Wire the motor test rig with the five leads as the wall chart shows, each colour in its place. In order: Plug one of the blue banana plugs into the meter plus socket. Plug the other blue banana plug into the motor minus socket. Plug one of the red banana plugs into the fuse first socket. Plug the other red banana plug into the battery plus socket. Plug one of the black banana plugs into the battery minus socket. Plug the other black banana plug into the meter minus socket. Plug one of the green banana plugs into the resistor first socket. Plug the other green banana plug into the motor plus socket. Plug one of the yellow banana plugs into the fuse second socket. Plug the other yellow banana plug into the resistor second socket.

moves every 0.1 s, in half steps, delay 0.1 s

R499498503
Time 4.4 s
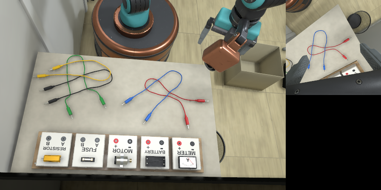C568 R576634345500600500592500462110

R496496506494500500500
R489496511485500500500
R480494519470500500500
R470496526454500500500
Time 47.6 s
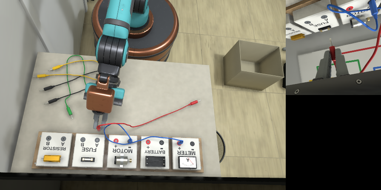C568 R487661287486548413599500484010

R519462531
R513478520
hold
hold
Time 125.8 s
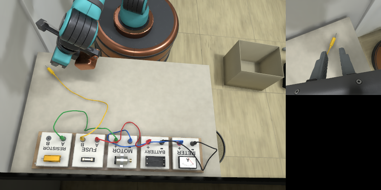C568 R444672348452587509517500599025

R481540495500544500500
R476548495500554500500
R474552495498560501500
R473556496498562501500
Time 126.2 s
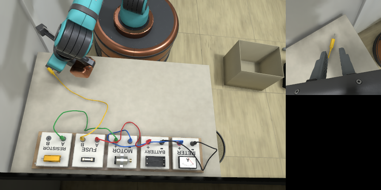C568 R442677347455588518537500593025

R474558497500558500500
R475558501500550500500
R478552507500532500500
R482544513
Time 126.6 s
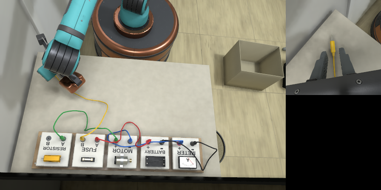C568 R437687347463588531565500576025

R488532514
R491524511
R494514508
R497508506500500500475
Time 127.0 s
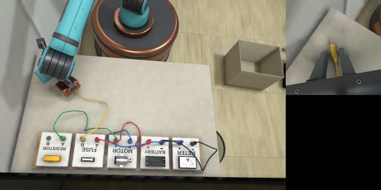C568 R435693348466588534570500571025

hold
hold
hold
hold
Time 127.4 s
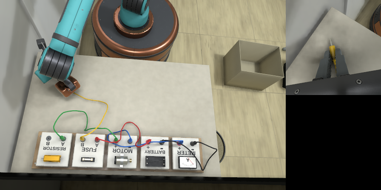C568 R434695349466588534570500571010

hold
R503480497496500501500
R506458492490500504500
R512434475470504507500
R516420459448512507500
R519414436424522505500
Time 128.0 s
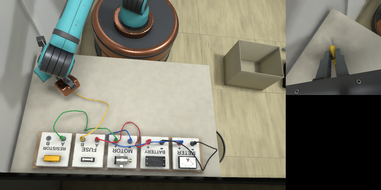C568 R435690347464589529571505571010

R520414416405530503500
R518422398396536497500
R518430388392538490500
R517442383393542483500
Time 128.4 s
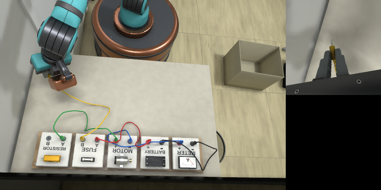C568 R438677335464593492579536549010

R516450379395544474500
R516458375397544466500
R515468373399542461500
R516480371402542455500
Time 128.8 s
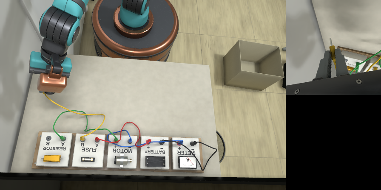C568 R441669315467579449591541504010

R515492371409538454500
R513512380428528460500
R511532392453518471500
R508540420476508483500
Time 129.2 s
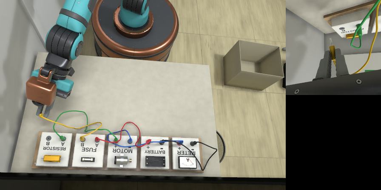C568 R443667294469554422595511470010

R509540446
R506528475499500496500
R505514490
hold
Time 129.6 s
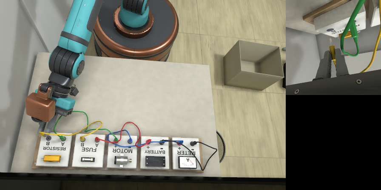C568 R444674283470548418594500466010

hold
hold
R501506502
R501512502
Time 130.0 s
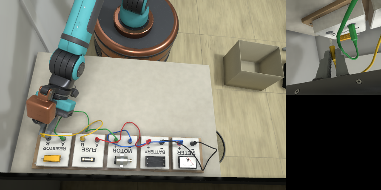C568 R444675282470549418594500466010

R503518501
R503518501
R501520502
R501520502
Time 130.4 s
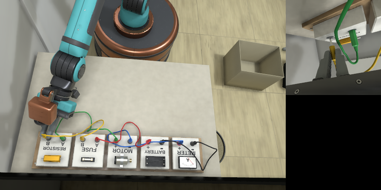C568 R444678282470548418594500466010

R500522500
R500524500502500499500
R500526500
R500524500
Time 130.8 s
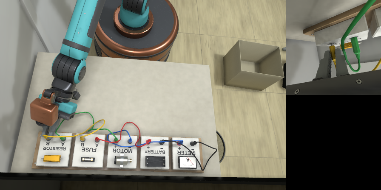C568 R444681282470548418594500466010

R500520500504500499500
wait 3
R500506500502500499500
R500498500
R500496500
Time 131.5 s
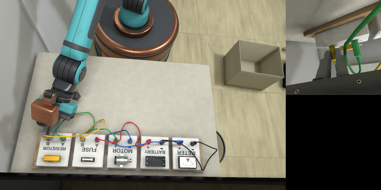C568 R444682282470548418594500466010

R500496500500500500500
hold
hold
hold
R501496502500500500516
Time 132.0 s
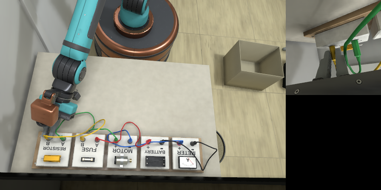C568 R444682282470548418594500466010

hold
hold
hold
R501496504
R506488517498500501500
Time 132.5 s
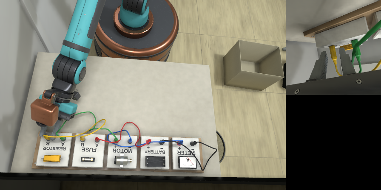C568 R444682282470549418594500466026

R513476536
R524456566496500501500
R537438589496500501534
R553418604496498501500
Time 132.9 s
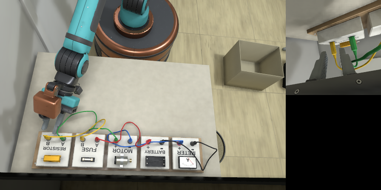C568 R447678289470547417594500466029

R567404610497496503500
R587398607504492501500
R605400601513488500500
R621406596518482498500
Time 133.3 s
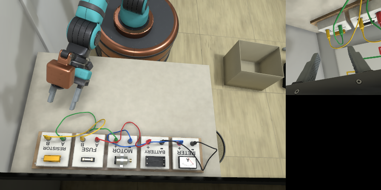C568 R458663306472547416595501469060

R629416595520476496500
R635428598517472495500
R637440599517470494500
R629460595515470495500
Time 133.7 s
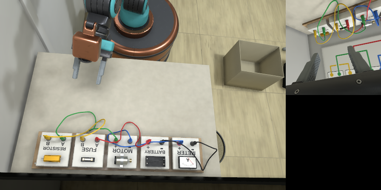C568 R479650322483555418598502481060

R612482586515474495500
R583506564514480496500
R554522541512488497500
R527522520
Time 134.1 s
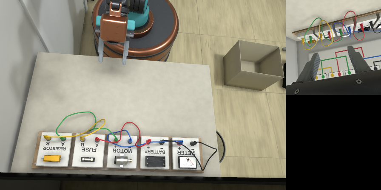C568 R496647335495562422600501494060

hold
R504504504502498498500
hold
hold
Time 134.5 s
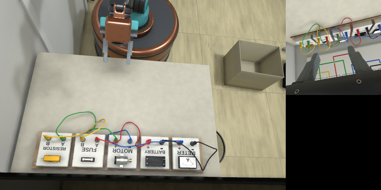C568 R498650336497564423600500496060

hold
hold
hold
hold
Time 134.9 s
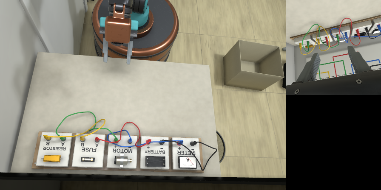C568 R498650336497564423600500496060

hold
hold
hold
hold
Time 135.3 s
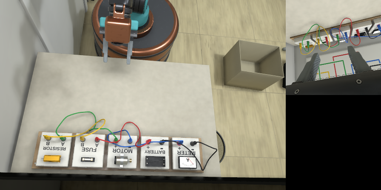C568 R498650336497564423600500496060

done
